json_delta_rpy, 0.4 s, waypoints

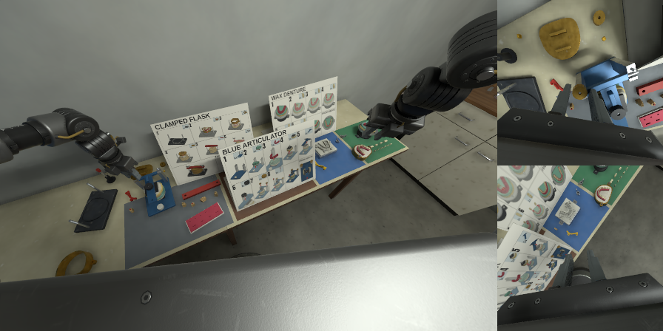R 464 -435 342, 32 -14 -94, -40 -91 0, 26. L 528 450 116, 0 0 -100, -28 -96 0, 34. Base. Camera 121 -7 725, 56 -5 -83, -9 -100 0

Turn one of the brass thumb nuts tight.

{"right": {"position": {"x": 0.0, "y": 0.1, "z": 0.0}}, "left": {"position": {"x": -0.1, "y": 0.3, "z": 0.2}, "rotation": {"roll": 0.2, "pitch": 0.0, "yaw": 51.5}}}
